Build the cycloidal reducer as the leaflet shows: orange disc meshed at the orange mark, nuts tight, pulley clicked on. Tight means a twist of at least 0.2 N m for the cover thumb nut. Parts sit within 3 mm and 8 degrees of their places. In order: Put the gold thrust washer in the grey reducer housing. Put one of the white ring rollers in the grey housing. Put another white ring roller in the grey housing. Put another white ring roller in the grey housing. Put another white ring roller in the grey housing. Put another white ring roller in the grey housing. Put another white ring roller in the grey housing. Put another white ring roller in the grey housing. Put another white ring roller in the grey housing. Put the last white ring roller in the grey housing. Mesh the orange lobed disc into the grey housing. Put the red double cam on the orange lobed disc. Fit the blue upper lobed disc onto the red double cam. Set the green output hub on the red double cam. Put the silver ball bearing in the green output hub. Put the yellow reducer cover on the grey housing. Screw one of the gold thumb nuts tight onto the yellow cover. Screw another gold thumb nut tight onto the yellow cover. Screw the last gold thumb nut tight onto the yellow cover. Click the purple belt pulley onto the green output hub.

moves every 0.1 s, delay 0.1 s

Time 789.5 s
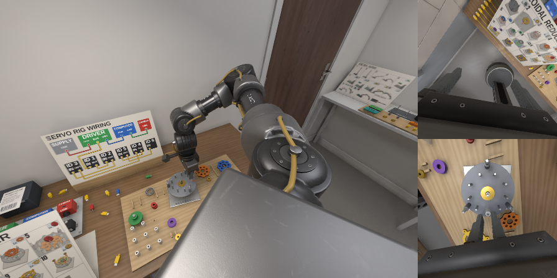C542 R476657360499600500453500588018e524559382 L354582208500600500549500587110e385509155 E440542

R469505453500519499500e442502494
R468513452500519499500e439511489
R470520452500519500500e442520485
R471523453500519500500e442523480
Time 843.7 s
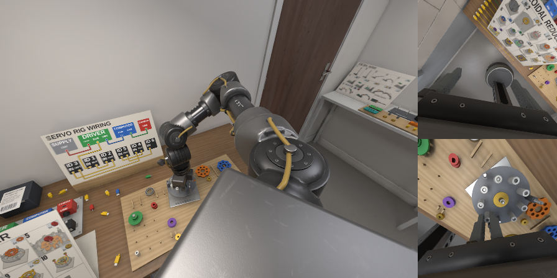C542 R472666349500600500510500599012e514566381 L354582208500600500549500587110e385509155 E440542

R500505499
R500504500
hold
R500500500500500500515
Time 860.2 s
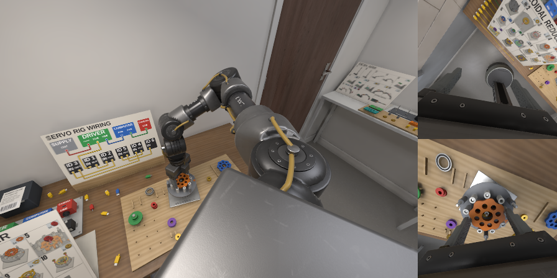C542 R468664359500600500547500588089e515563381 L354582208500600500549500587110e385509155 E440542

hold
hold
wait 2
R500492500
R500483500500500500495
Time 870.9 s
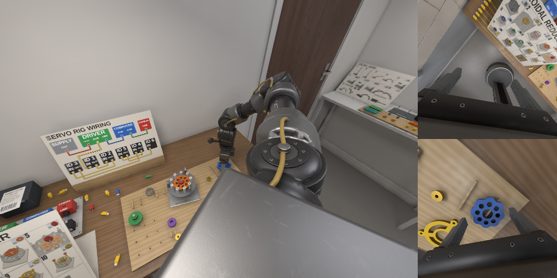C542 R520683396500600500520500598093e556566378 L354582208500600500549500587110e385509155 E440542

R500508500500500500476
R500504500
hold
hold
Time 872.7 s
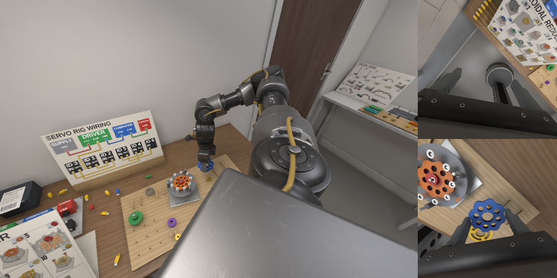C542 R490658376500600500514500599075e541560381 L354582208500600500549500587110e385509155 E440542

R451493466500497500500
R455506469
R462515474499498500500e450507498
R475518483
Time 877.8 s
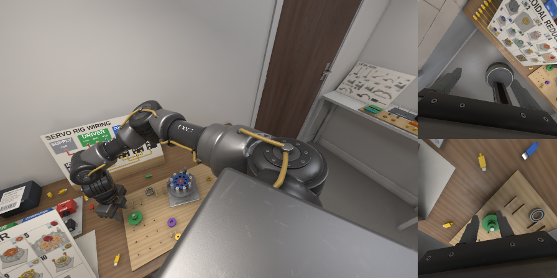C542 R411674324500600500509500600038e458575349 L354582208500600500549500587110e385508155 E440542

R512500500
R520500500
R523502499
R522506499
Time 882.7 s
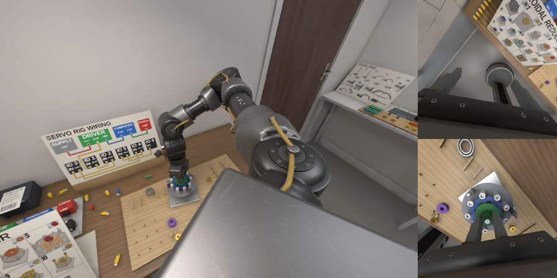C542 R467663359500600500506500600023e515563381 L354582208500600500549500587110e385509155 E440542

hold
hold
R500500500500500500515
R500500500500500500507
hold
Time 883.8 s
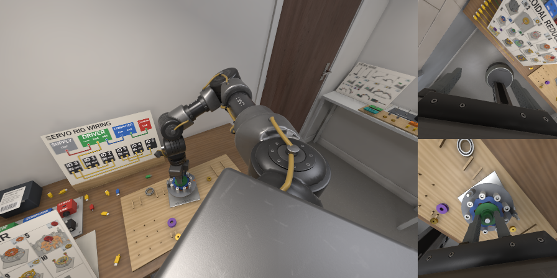C542 R467662359500600500506500600030e516562381 L354582208500600500549500587110e385509155 E440542

R486476499500500500517
R469485498
R454498497500500499525
R446511497
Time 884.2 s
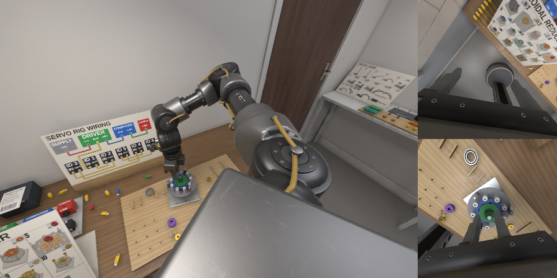C542 R459654359499600500506500600037e506559380 L354582208500600500549500587110e384509155 E440542

R447522497e449512484
R453533497e452518481
R459539498
R466540498
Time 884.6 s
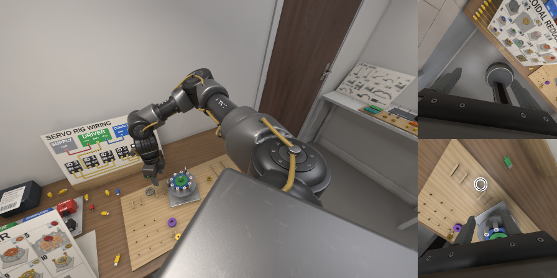C542 R439665357501600499506501600055e487566372 L354583208500600500549500587110e385509155 E440542

R471537498
R479527499
R487517500
R494508500
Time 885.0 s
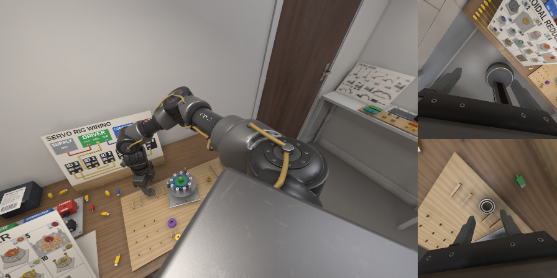C542 R428679356501600499506501600055e477575365 L354583208500600500549500587110e385509155 E440542

hold
hold
hold
hold
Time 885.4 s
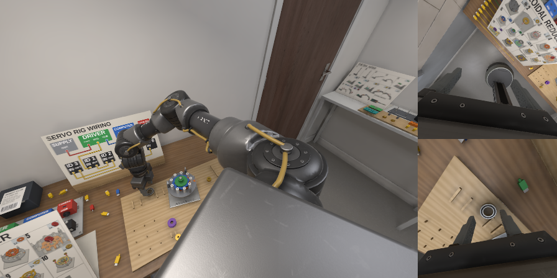C542 R427679356500600500506500600055e476575365 L354583208500600500549500587110e385509155 E440542

R500504501
R501509501
R501515501
R501518501
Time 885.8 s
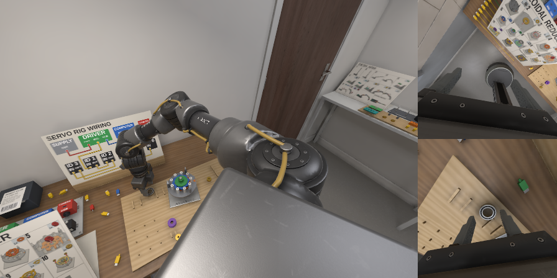C542 R427682357500600500506500600055e476577364 L354583208500600500549500587110e385509155 E440542

R501516501
R500511500
hold
hold
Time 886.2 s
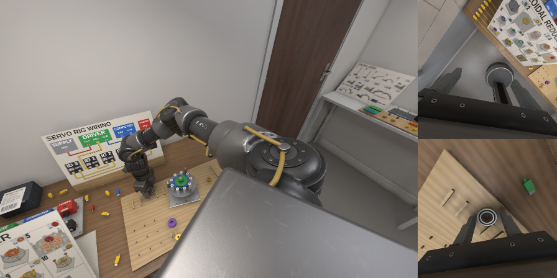C542 R427687357500600500506500600055e475581362 L354583208500600500549500587110e385509155 E440542

hold
R500500500500500500480
hold
hold
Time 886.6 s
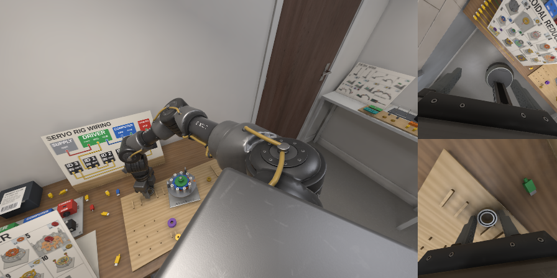C542 R427687357500600500506500600041e475581362 L354583208500600500549500587110e385509155 E440542

hold
R501496500
R501489500500500500492
R503479500
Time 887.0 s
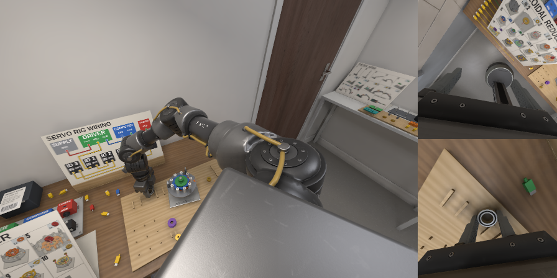C542 R427686357500600500506500600041e476580363 L354583208500600500549500587110e385509155 E440542

R507470500
R515462501
R524455501500500500500
R531453502
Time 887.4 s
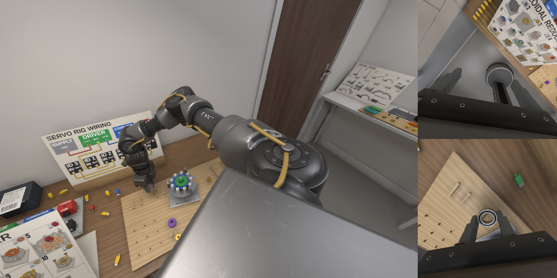C542 R433671357500600500506500600041e483570370 L354583208500600500549500587110e385509155 E440542

R536454502e538469521
R543463502e539474518
R550477502e546483517
R552489502e546492514
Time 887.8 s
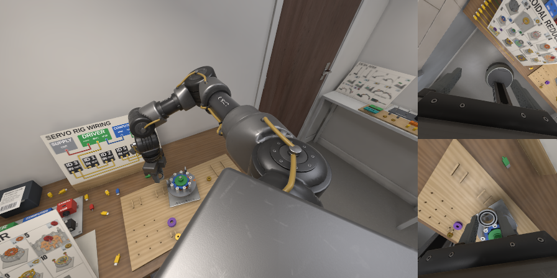C542 R452655359499600500506500600041e500558378 L354582208500600500549500587110e385508155 E440542

R552502502e546501511
R540504502e537500507
R528507501
R514504500
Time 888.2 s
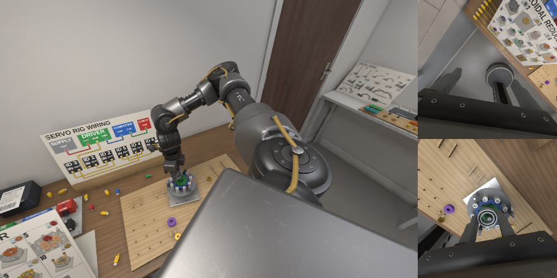C542 R466656359500600500506500600041e514559381 L354582208500600500549500587110e385508155 E440542

R506502500
hold
R500500500
hold
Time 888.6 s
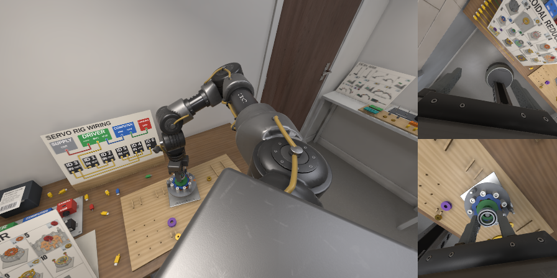C542 R467657359500600500506500600041e516559382 L354582208500600500549500587110e385508155 E440542

hold
R500501500
R500502500
R500503500
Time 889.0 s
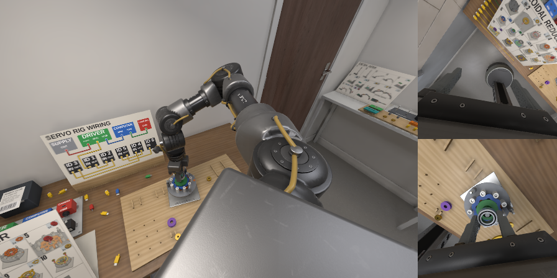C542 R467657359500600500506500600041e516560382 L354582208500600500549500587110e385508155 E440542

R500504500
R500505499
R500505499
R500504500
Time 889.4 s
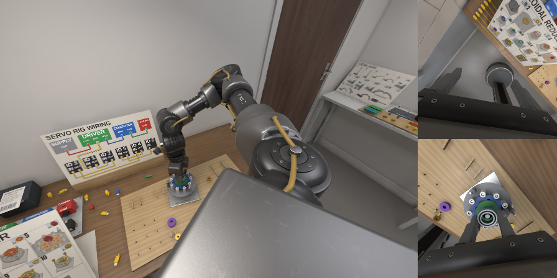C542 R467659359500600500506500600041e515561381 L354582208500600500549500587110e385508155 E440542

R500504500
R500505500
R500505500
R500505500
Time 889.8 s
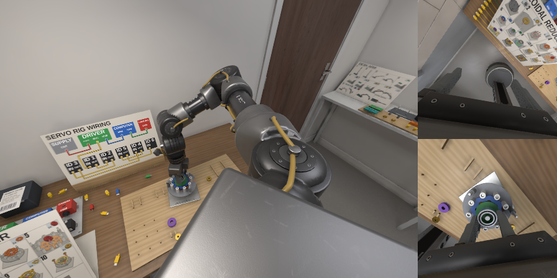C542 R467661359500600500506500600041e515562381 L354582208500600500549500587110e385508155 E440542

R500504500
R500504500
R500504500
hold
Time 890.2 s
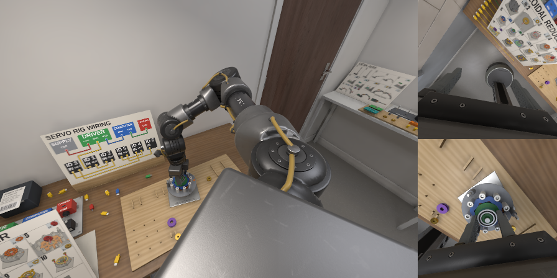C542 R467663359500600500506500600041e515563381 L354582208500600500549500587110e385508155 E440542

hold
hold
R501500500500500500514
R501500500500500500506
hold
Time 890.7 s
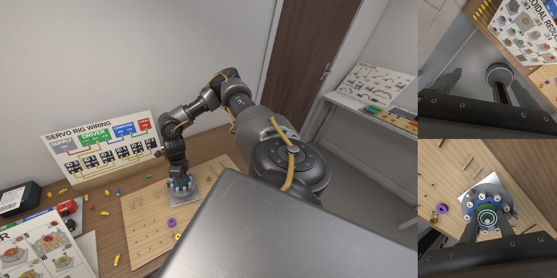C542 R467663359500600500506500600047e515563381 L354582208500600500549500587110e385508155 E440542

hold
hold
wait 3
R500492500
R501484500500500500507
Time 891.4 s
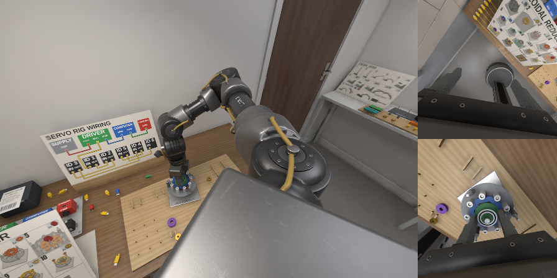C542 R467662359500600500506500600047e515563381 L354582208500600500549500587110e385508155 E440542

R505477499
R514476499500500500532
R531485500
R547499500500501500524
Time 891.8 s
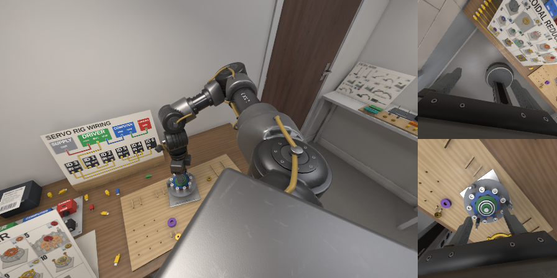C542 R473654359500600500506500600079e523559383 L354582208500600500549500587110e385508156 E440542

R556512500
R556519499500501500506e551506496
R554526499
R552529499500501500506
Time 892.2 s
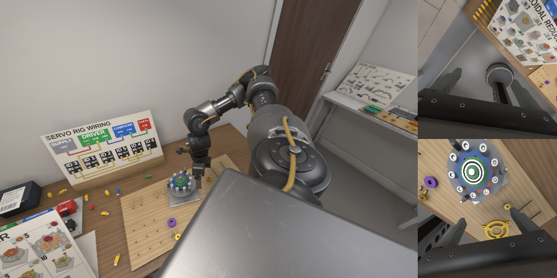C542 R495662359500600500507500600098e543562381 L354582208500600500549500587110e384509155 E440542

R551531499
R550531500500501500505
R546529500500501500500
R542526500
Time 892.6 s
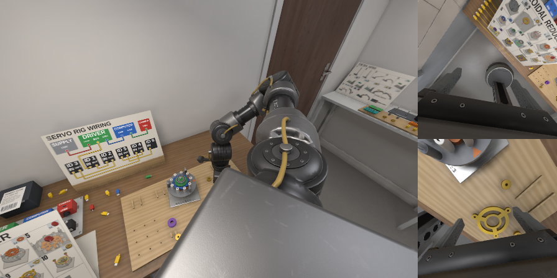C542 R515674360500600500508500600109e559565377 L354583208500600500549500587110e385509155 E440542

R530518499500501500500
R519511500
R507504500
R502501500
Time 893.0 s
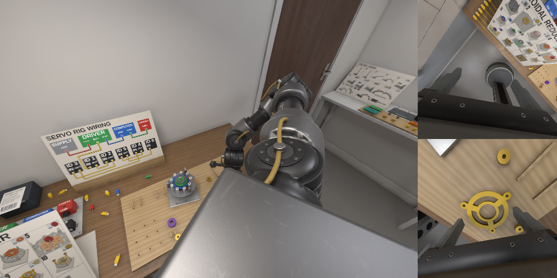C542 R524680360500600500509500600109e565565375 L354583208500600500549500587110e385509155 E440542

hold
hold
R500504500
R500508500
R499514500
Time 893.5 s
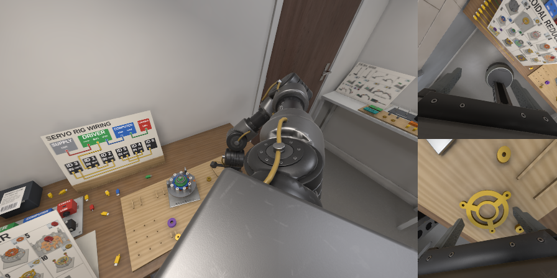C542 R524681360500600500509500600109e564566375 L354582208500600500549500587110e385509155 E440542

R500516500
R499514500
R500510500500500500489
hold
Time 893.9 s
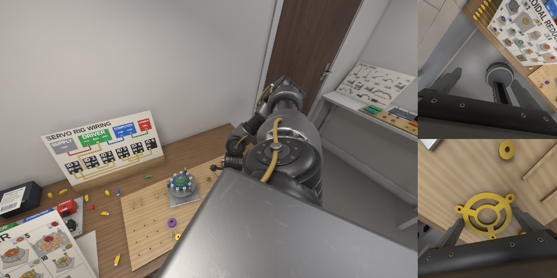C542 R524687360500600500509500600109e560568376 L354583208500600500549500587110e385509155 E440542

hold
hold
R500498500
R499491500500501500495
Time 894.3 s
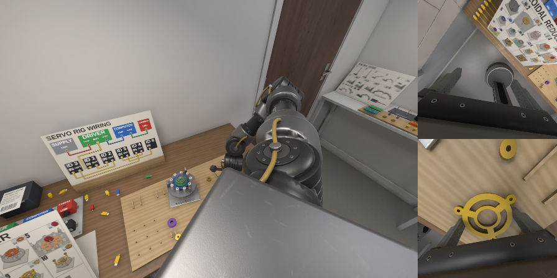C542 R524687360500600500509500600102e560568376 L354583208500600500549500587110e385509155 E440542

R496481500
R484470500500505500500
R471461500500510500500
R460456500500513500500
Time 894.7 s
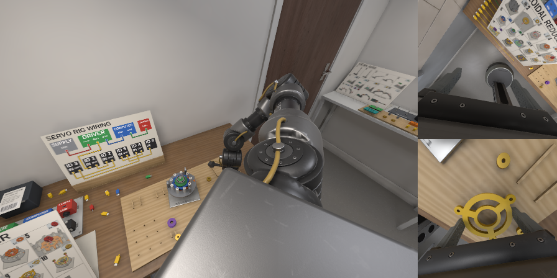C542 R518676360500600500516500599102e561565376 L354582208500600500549500587110e384509155 E440542

R454455500500515500500
R450458500500516499500
R447462501500517499500
R441473501500519499500
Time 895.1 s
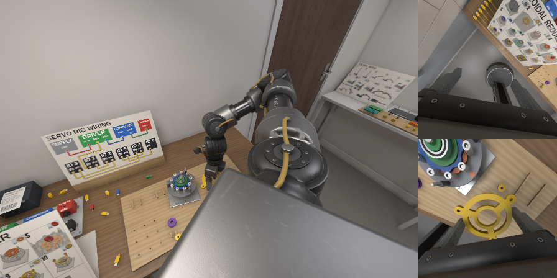C542 R499659359500600500538500593102e549563380 L354583208500600500549500587110e385509155 E440542

R437486500500521500500
R437497500500520500500
R442503500500519500500
R458506500500514500500
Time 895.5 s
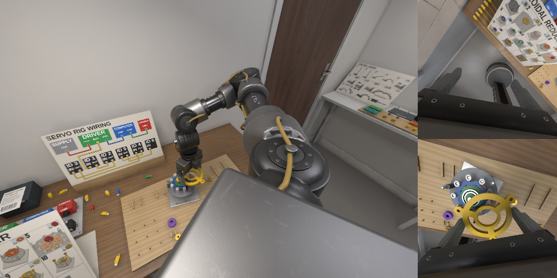C542 R474656359500600500562500579102e525563382 L354583208500600500549500587110e385509155 E440542

R474506499500509501500
R488503500500504501500
hold
hold
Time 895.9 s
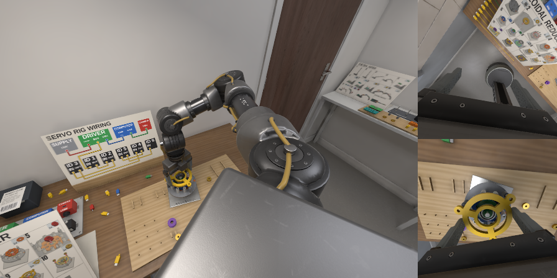C542 R467658359500600500568500573102e518565382 L354582208500600500549500587110e385509155 E440542

hold
hold
hold
R501501500
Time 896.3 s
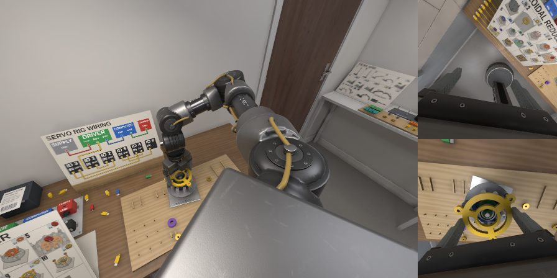C542 R467658359500600500568500573102e518565382 L354583208500600500549500587110e385509155 E440542

R501502500
R500504500
R500505500
R500506500
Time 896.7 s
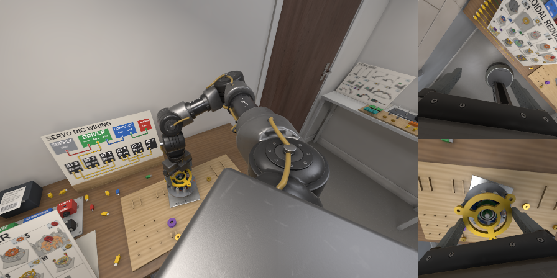C542 R467660359500600500568500573102e518566381 L354583208500600500549500587110e385509155 E440542

R500505500
R500505500
R500505500
R500505499
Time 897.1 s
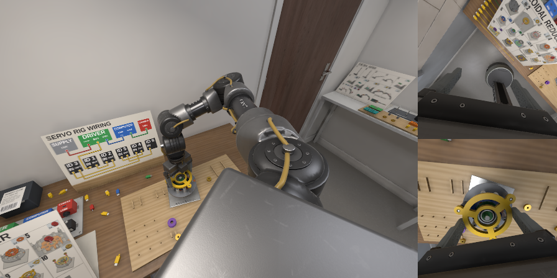C542 R467662359500600500568500573102e517567381 L354583208500600500549500587110e385509155 E440542

R500505499
R500505500
R501504500
hold
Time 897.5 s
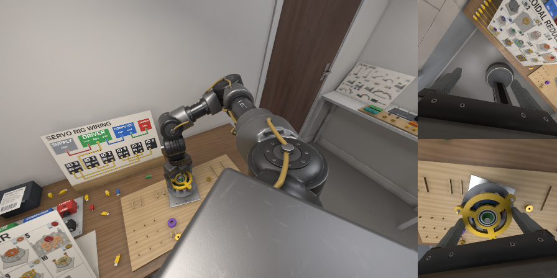C542 R467664359500600500568500573102e517568381 L354583208500600500549500587110e385509155 E440542

R500500500
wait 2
R500500500500500500514
R500500500500500500507
hold
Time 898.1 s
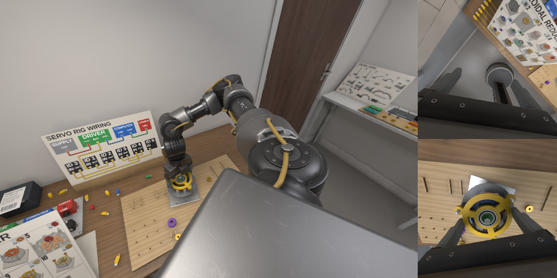C542 R467664359500600500568500573108e517568381 L354583208500600500549500587110e385509155 E440542

hold
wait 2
R500490500e499490501
R502481500500498500481e503486502
R510476505500490500500
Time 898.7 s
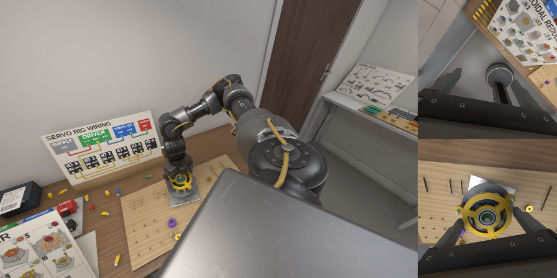C542 R467661359500600500568500573109e517565381 L354582208500600500549500587110e385509155 E440542

R522479510500480500460
R537489518500467500460
R547504523500458500460
R549523524500455500472
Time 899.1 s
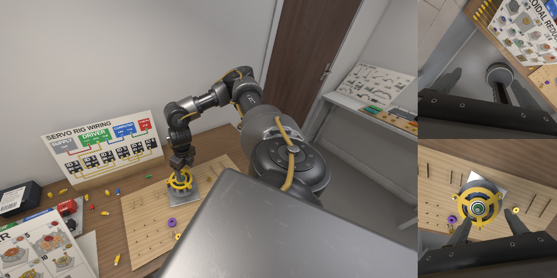C542 R478655365500600500540500592059e533562383 L354582208500600500549500587110e385509156 E440542

R546538522500458500500
R538546518500465500500
R530546515500471500500
R520535510500480500500
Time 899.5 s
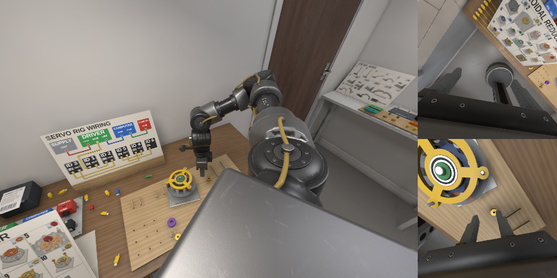C542 R494670373500600499486501599038e544567380 L354582208500600500549500587110e385509155 E440542

R513523506501487500500
R506510503
hold
R500500500
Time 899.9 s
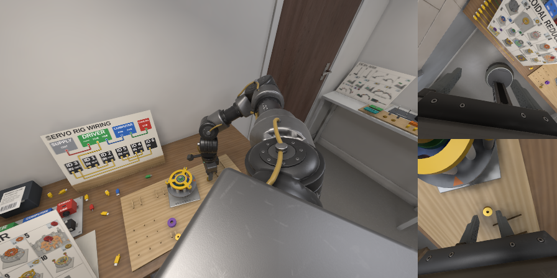C542 R499678376500600500471500596038e546569380 L354582208500600500549500587110e385509155 E440542

hold
hold
R500504500e496499501
R500509500
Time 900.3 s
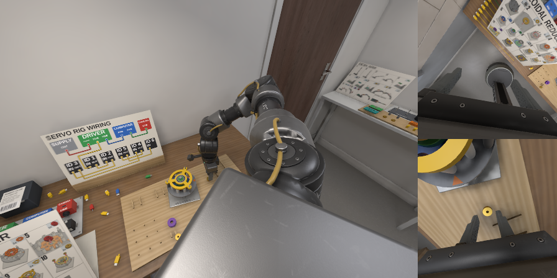C542 R499680376500600500471500596038e545569380 L354582208500600500549500587110e385509155 E440542

R499514500
R499517499
R500515500
R500511500500499500480
